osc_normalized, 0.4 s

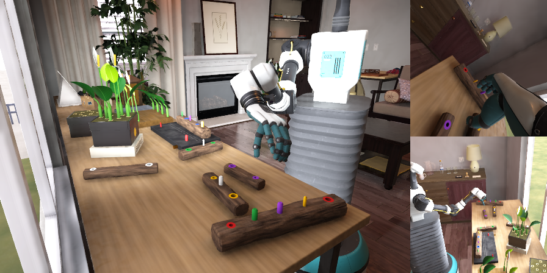R 687 -36 118, 33 9 -94, 32 92 21, 72, tips 15 3 124, 21 90 126, 4 90 125, -12 90 122, -27 93 108. Base. Camera 1294 174 383, -78 -54 -32, -56 83 -2

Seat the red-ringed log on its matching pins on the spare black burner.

[0.003, 0.002, -0.002, 0.000, 0.000, 0.000, -0.51, 0.000, 0.000, 0.000, 0.000, 0.000, 0.000, 0.000, 0.000, 0.000, 0.000, 0.000, 0.000, 0.000, 0.000, 0.000, 0.320, 0.684, -0.166]
